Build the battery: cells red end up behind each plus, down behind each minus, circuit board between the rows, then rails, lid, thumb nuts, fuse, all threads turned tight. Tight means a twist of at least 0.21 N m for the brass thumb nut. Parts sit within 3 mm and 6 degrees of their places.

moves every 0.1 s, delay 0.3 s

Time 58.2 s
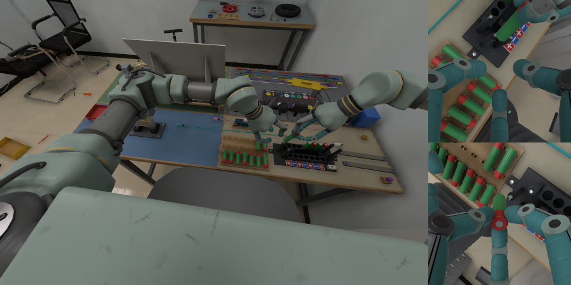C559 R586611327468595503594532487013t500485646i513507647m488507646e636534267 L557611325561579500576441475033t500525647i521488646m479488646e452567332

R514528500499500491500e495515513 L500519512481461516500
R508524499t501511495i485490491m513493493 L500519512482461515500
R504517499 L499520511482463515500
R500508499 L499522509485468513500
Rt501512494 L498525507488475510500
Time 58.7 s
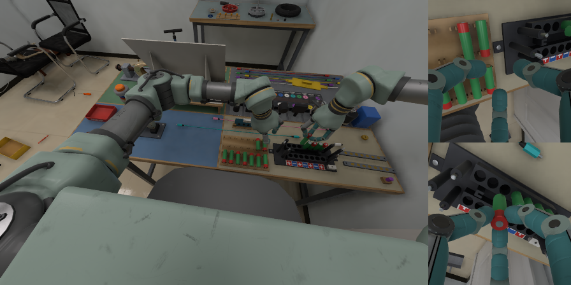C559 R600622330499600500599501486012t500485646i513507647m488507646e633535274 L556621331537593504583465543033t500525647i521488646m479488646e465567330

L498529504493485506500
L498529501497493503500
L499523500
R499498499 L499514499500499500500
L499506500
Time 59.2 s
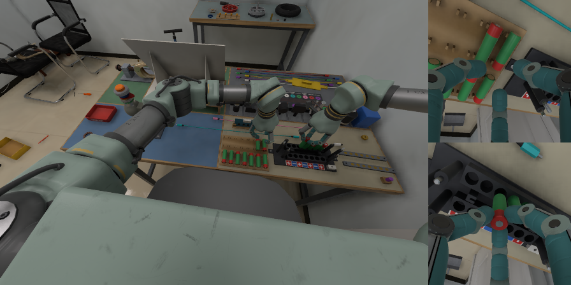C559 R601626330500600500599500486013t500485646i513507647m488507646e632537274 L555631335521598497562489578033t500525647i521488646m479488646e473570327

L499501499
hold
hold
R499500500 L499502499
R499502501 L498507500
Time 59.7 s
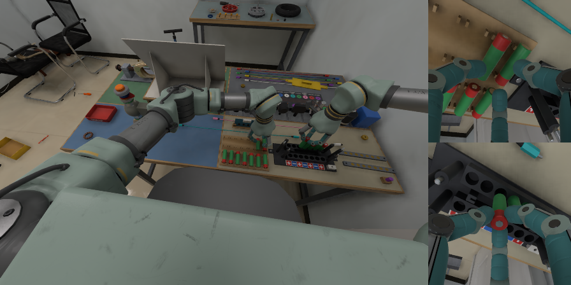C559 R601626330499600500599500486013t500485646i513507647m488507646e633537274 L555638335520598497560490579033t500525647i521488646m479488646e474574326

R498504501 L498512500
R498505501 L498514500
R498506500 L499513499
R499506499 L499511499t500496500i498502500m503502500
R500507498 L499506499t500495500i497502500m504502500
R500507498 L500503499t500495500m504502500
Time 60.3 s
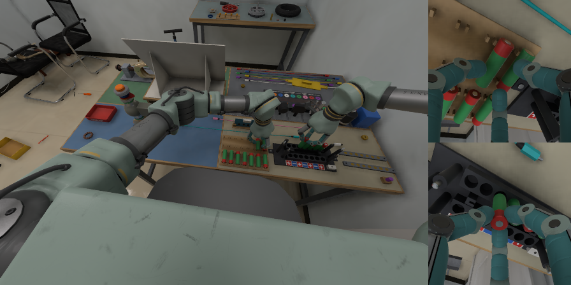C559 R600628330499600500599501486013t500485646i513507647m488507646e632538275 L555643336520598497560490579033t500525647i521488646m479488646e474577325

R500508498 L500501499t500495500i497502500m504502500
R499508498 L500500499t500495500i499501500m504502500
R499507498 L500500499t500495500i501500500m504503500
R499504498 L501500498t500495500m504503500
Lt500494500m505503500
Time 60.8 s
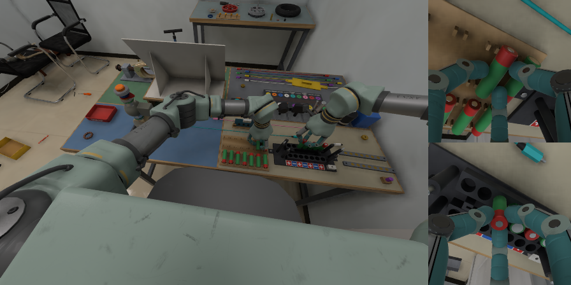C559 R601632330499600500599501486013t500485646i513507647m488507646e632540276 L555646336520598497560490579024t500519647i519489646m483490646e475579324

L501500498t500494500m505503500
Lt500494500m505503500
Lt500493499i499500500m505503499
R499499499 L500500499t500493499i499500500m506503499
Lt500493499i499500500m506503500
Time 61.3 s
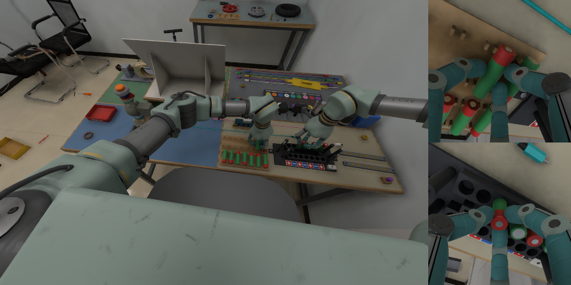C559 R601634330500600500599500486013t500485646i513507647m488507646e632541276 L556646335520598497560490579017t500512648i521488647m489493647e476579324

Li499501500m505503500
Lt500493496i493504497m506503496
Lt500489493i487508494m511506491
Rt501509496i488492494m509494495 Lt500485490i482511491m516509487
Rt500503498i496497498m503498498 L498498499
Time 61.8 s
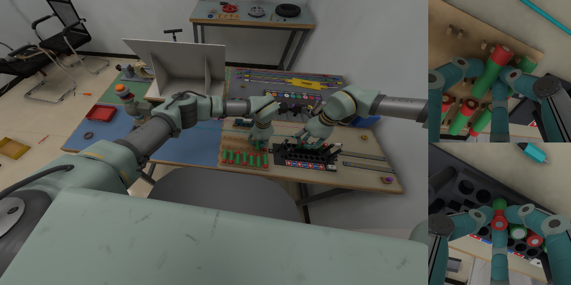C559 R601634330499600500599501486013t500485646i513507647m488507646e632541276 L557646336520598497560490579012t500508649i523486647m493496648e476579324

Rt500499500i501500500m499500500 L498495498500499499500t500486492
Rt500498500i502501500m498501500 L498490499499497499500m515508490e498502500
Rt500497500i502501500m498502500 L497484499497494498500e496500502
R498496499 L497478500492486497500t500489494i485510494m512507492
R498492499t500497500i503502500m497502500 L497473500487477494500t500490495i488508495m510506494
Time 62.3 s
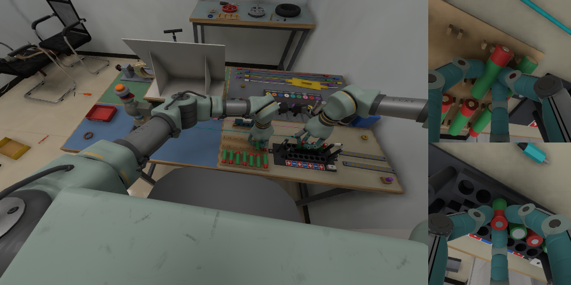C559 R601634330499600500599501486015t500484647i514508647m487507647e632541276 L556646335520598497560490579009t500506646i521487646m494497646e475579324

R497482499t500494500i506504500m494504500 L499469499482469492500
R494472498500500502500m494503500 L500467496479464491500
R488460496501500508500 L502467493477462491500t500490495
R481452493502500516500 L503467490477461490500t500489494i486509494m512507492
R475448488504500527500 L504468488477461490500t500488493i484510493m513508491
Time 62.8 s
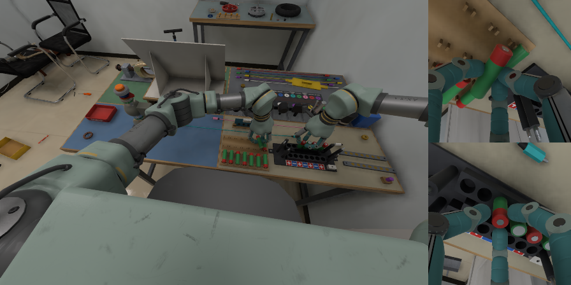C559 R600630330499600500599501486026t500478647i518510647m482511647e632539275 L556635335531594488532502595010t500506647i522486647m494497646e469580325

R471448485505500534500i500500499 L505468487477461490500t500486492i482511491m515509489
R469450483505500538500 L506468487477461490500m515509490e490530485
R468453484505500538500 L505469487478462491500i483511492e494531483
R468466487504500533500 L504473489480467492500
R470481491504500525500 L503479492484473493500
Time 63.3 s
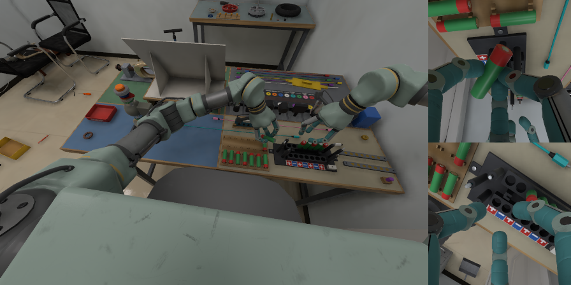C559 R590609326465593505593536487032t500476647i521512647m479512647e640538259 L559620331555582482475537589009t500506647i521486646m494497646e461591322

R474498495502500515500 L502486494490483495500
R479508499 L500492497495491498500
R486511500 L499496498
R491508500
hold
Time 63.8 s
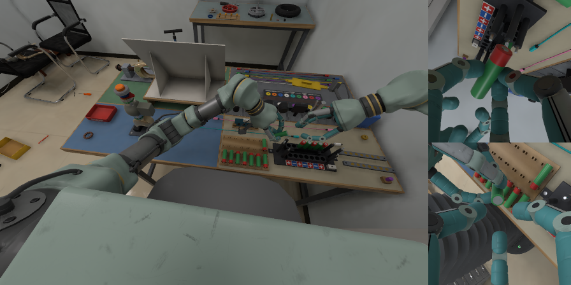C559 R576598322430571510570570490032t500476647i521512646m479512647e643544252 L562610327570571490447561559009t500506647i521486646m494497646e460600317

hold
hold
hold
hold
R496501500e498497505
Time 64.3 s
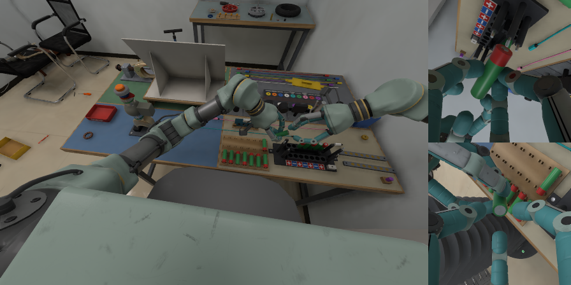C559 R573601322430571510570571490032t500476647i521512646m479512647e642545253 L562610327570571490446561558009t500506647i521486646m494497646e460600316

R493504501499500500500
R490506501499500501500
R489508502499500501500t500504500i497498500m504498500
R489507502t500505500i496498500m504497500
R491505501t500505500m504497500
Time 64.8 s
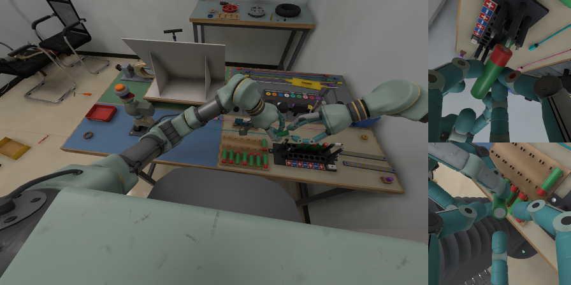C559 R571602323430570509570571490032t500476647i521512646m479512647e642544255 L562609327570571490446561558009t500506647i521486646m494497646e460599317

Rt500505500i496498500m505497500
R497500499500500500500t500505500i496498500m505498500
Rt500505500i496498500m505498500
Rt500505500i496498500m505497500
Rt500500499i496498500m501499500
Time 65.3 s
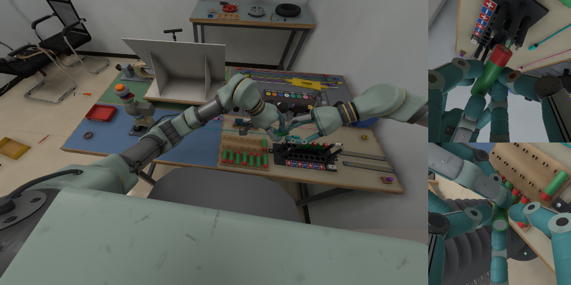C559 R569605323429570509569571489021t500482647i516510646m484509647e641545257 L562609327570571490446561558009t500506647i521486646m494497646e460599316

Rt500504498i496497498m506496497 Lt500490495i487509495m511506493
Rt500510495i488493493m513492492 Lt500497499i495503499m504502498
Rt500516492i482489488m520489487 Lt500501500i501500500m499500500
Rt500511495i487493492m515492491 Lt500502500i502499500m498499500
L499499499t500503499i503499499m497498499
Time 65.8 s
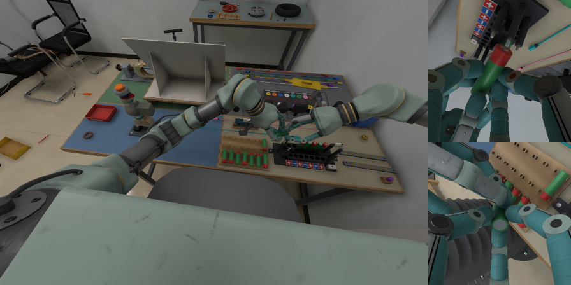C559 R568605323429570508569571489014t500485646i513508647m487507647e641546258 L562609327570571490446561558010t500507647i522486647m494497646e460599316

Lt500504499i503498499m497498499
Lt500517499i509495499m488492500
Lt500515500i507497500m488493501
Li503499500m490494501
Li498502500m494496501
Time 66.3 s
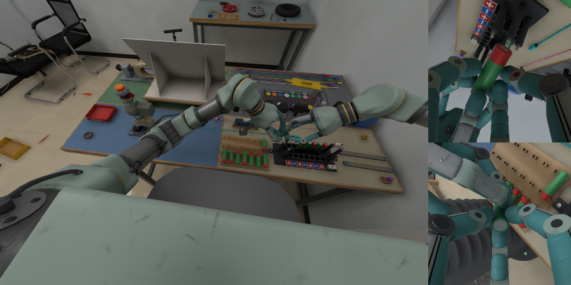C559 R568605323429570508569571489013t500486646i513508646m488507646e641546258 L562609327570571490446561558022t500514646i526484646m489494645e460599316

Li496503500m496497501
Li495504500m497497501
Li494504500m497497501
Li494504500m498497501
Lm498497501
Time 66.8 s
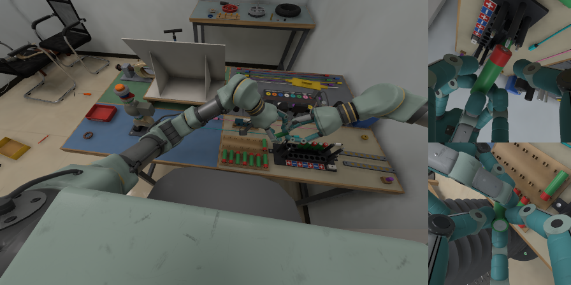C559 R569605323429570508569571489013t500486646i513508646m488507646e641545257 L562609327570571490446561558037t500525646i528484646m479489646e460600316

hold
Li498501500
Lm500498500
hold
Li498501500m501498501
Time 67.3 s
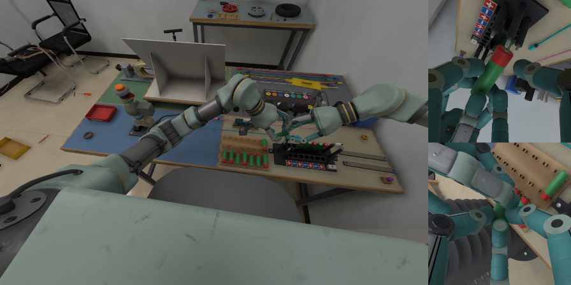C559 R569605323429570509569571489013t500486646i513508646m488507646e641545257 L562609327570571490446561558035t500525646i522487647m477488647e460600316

hold
hold
Ri488491493m514491492 Li497501499m501498500
R500498499 L497496499
R502499500499499497500 L494494500m501498500
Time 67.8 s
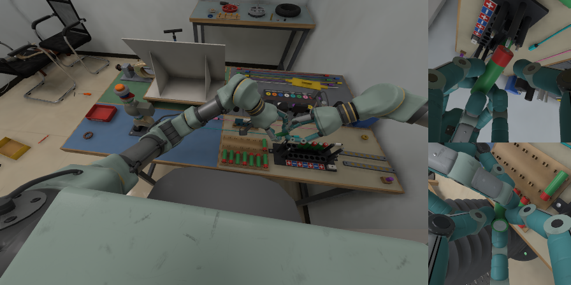C559 R569605323429570509569571489013t500486646i513508646m488507646e641545257 L562609327570571490446561558034t500525646i522488647m478488647e460599316

R508499503499500490500 L490491501502504500500m502498500
R515501506498500482500 L489492503505509502500m501500500
R525502509497500472500 L492498504511518504500i501500500
R532504511496500465500 L498507505516527507500m500502499
R536504512495500461500t500512494m515491491 L502514506520534508500
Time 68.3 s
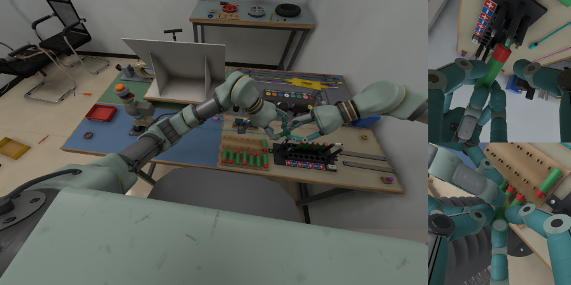C559 R571605324434575508574566489013t500486646i513507646m488507647e641544258 L560608328569571489448560560032t500525646i520488646m479486647e459599317

R536506512496500462500t500513493i485491491m517490489e476465536 L505517506521537509500
R531511510496500467500t500515492i483490490m519488488e476475535 L506518505522539509500m499500500
R525517507498500475500i482489489m519488487e480487529 L506518505523539510500
R516526503498500485500t500515492e489506520 L506518505524539509500
R510531499t500510495i488492493m513491492e497520511 L506518505523539509500
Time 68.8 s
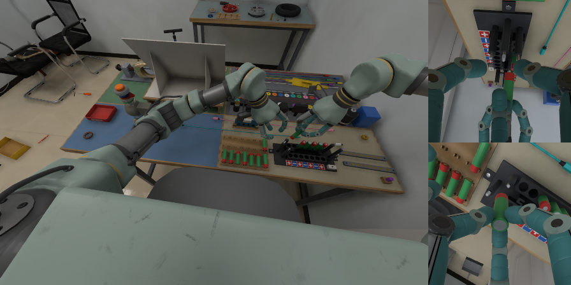C559 R589610330487599501598513486012t500486646i513507646m488507646e633529272 L560614330551584481484531594032t500525646i521488646m479488646e464583325

R505531498500500498500e501526506 L506519505523539509500
R503525498e500521505 L505520504522537509500
R501516499t500511495 L503523503518531508500
R499508499 L502526502514523506500
L500528501508513503500
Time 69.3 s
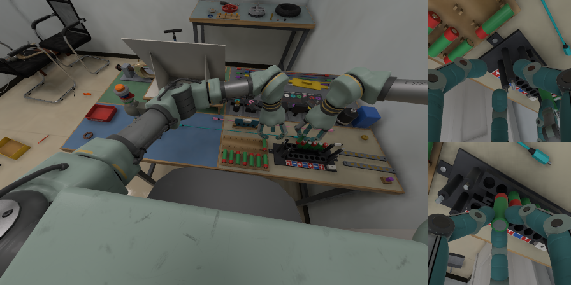C559 R595623331500600500599500486013t500486646i513507646m488507646e630535277 L562624333527596490541498591033t500525646i521488646m479488646e477570326

L499528500504506501500
L499521499
L499513498
hold
hold
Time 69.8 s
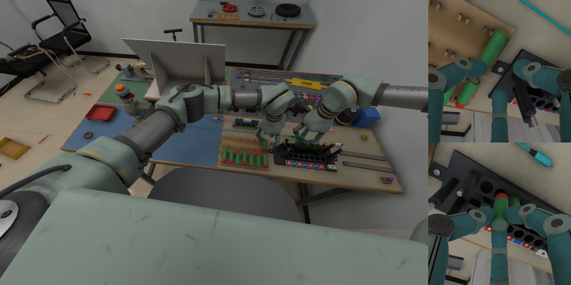C559 R595626331500600500599500486013t500485646i513507646m488507646e630537277 L563637334520598497561490579033t500525646i521488646m479488646e482572323

hold
R499500499 L499502500
R498502499 L499507500
R498505499 L498512500
R498506499 L498514500
R498506499 L498513500
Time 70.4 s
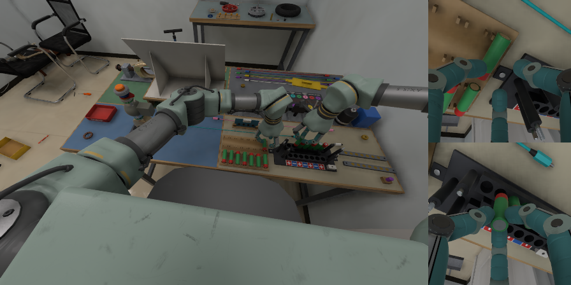C559 R595626331500600500599500486013t500485646i513507646m488507646e630537278 L563639335520598497561490579033t500525646i521488646m479488646e482574323

R498506499 L499510499t500496500i497502500m503502500
R499507499 L499506499i496502500m504502500
R500508499 L499503499t500495500
R500508499 L500502499t500495500i496502500m504502500
R500508499 Lt500496500i501500500m504502500
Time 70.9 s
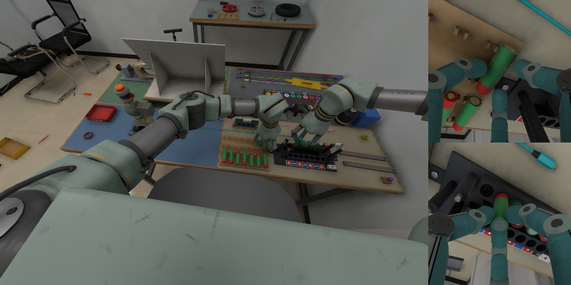C559 R594629331500600500599500486013t500485646i513507646m488507646e630539278 L563645335520598497560490579030t500523646i520489646m480488646e483577321

R500507499 Lt500495500m504502500
R500505499 L501500499t500495500m504502500
R499502499 Lt500495500m505502500
Lt500499500i499500500m505503500
L500500498i500501500m505503500
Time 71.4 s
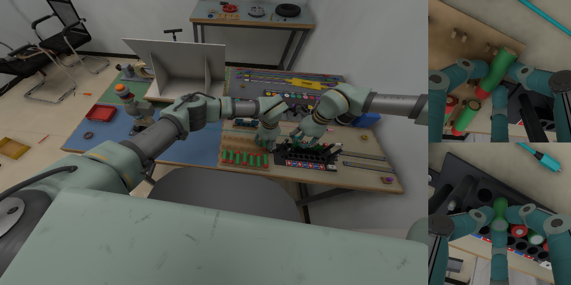C559 R595634331500600500599500486013t500485646i513507646m488507646e630541279 L563646335520598497561490579022t500517647i520489647m485491647e483578321

Lt500501499m506503499
Lm506503499
L500500499i499500500m507503499
Rt500513493i487492492m515491491 Li499500500
Rt500515492i485491491m517489489 Lt500498499i496502499m505501497
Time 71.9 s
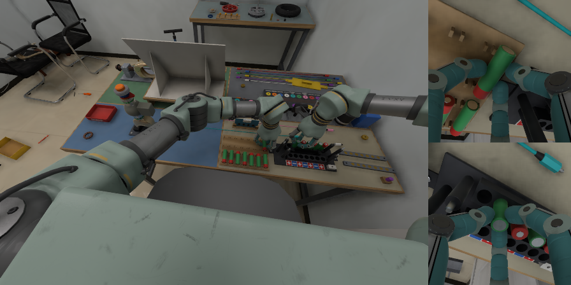C559 R595634331500600500599500486013t500486646i513507646m488507646e630542279 L564646335520598497561490579019t500516647i521488647m489495647e484578321

Rt500516491i483489489m519488487 Lt500493497i490506496m510504493
Rt500511494i489492493m513491492 Lt500489495i484509493m516507489
Rt500508496i491494495m510493494 Lt500489495i482510492m517508489
Rt500503499i497498499m503498499 L499497499i483509492m515506491
Rt500499500i500501500m499500500 L498494499
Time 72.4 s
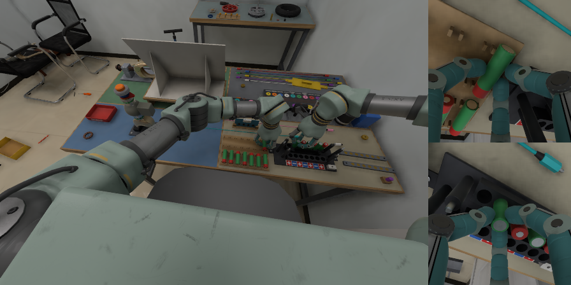C559 R595634331500600500599500486012t500486646i513507646m488507646e630542279 L564646335520598497561490579013t500513645i521489646m492498646e484578321

Rt500498500i502501500m498501500 L498489499499498499500m514505492
L498485499497494498500t500495497i485508493m512503493
R499497499 L498479500492485496500
R498492499t500497500i503502500m497502500 L497474500487477494500
R497482499t500493500i506504500m493504500 L496469498482469492500
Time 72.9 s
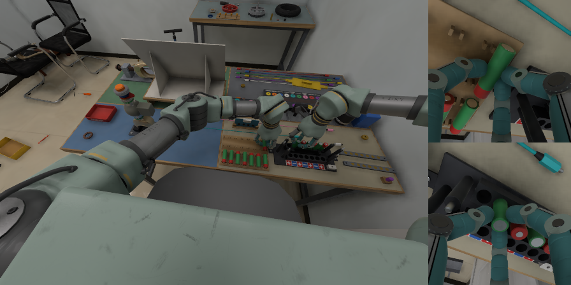C559 R595634331500600500599500486017t500484646i515509646m486508647e630542279 L564644335520598497559490580010t500510644i520489646m494500645e483577322

R494472498500500502500i505503500 L496467496479464491500e478513503
R490460495501500509500t500495500 L496467493477462490500
R486452492502500517500 L495467491477461490500t500493496i483509492m513503492
R482447487504500527500 L495468489477461490500m514504492
R480447484505500534500 L495468487477461491500
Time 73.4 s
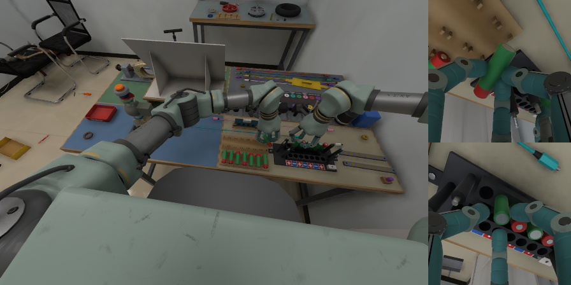C559 R594629330499600500599501486028t500478646i519511646m481511646e630539278 L563633334533594486526505596011t500511644i521489646m494500645e476578324

R479449482505500538500i501500501 L495468487477461491500
R478453482505500538500 L495469487477462491500
R477465486504500532500 L495473490480466491500
R476480490503500524500 L496478492484473493500m514503492
R477498496502500514500 L497485495490483495500
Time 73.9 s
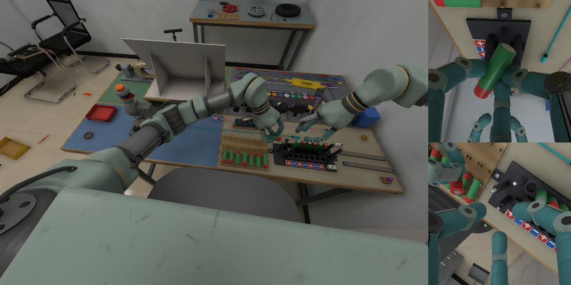C559 R584604325453588506587547488032t500476646i521512646m479512647e641540256 L562617329559579483465543583010t500511644i520489646m494500644e462592321

R480509499501500507500 L498492497494491498500
R486511500
R492507500 L499498498
R496503499
hold
